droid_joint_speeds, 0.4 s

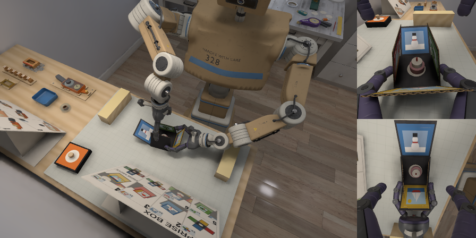R joints 128 6 -131 77 -63 43 -24, 465 -176 145, 0 0 -100, -100 -2 0, 113, tips 0 -65 146, 0 64 147. L joints 75 6 -91 63 -24 22 153, 466 -137 56, 2 -91 -42, -100 -3 0, 82, tips 0 49 147, 0 -49 147. Torso joints 458. Base. Camera 835 12 831, -52 -16 -84, -33 94 2

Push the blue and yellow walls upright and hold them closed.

[-0.15, 0.04, 0.03, 0.07, 0.07, -0.19, 0.08, 0.10, 0.000, 0.000, 0.000, 0.000, 0.000, 0.000, 0.00, 0.00, 0.00, 0.00, 0.00, 0.00, 0.00, 0.36, 0.000, 0.000, 0.000, 0.000, 0.000, 0.000, 0.000, 0.000, 0.000, 0.000]
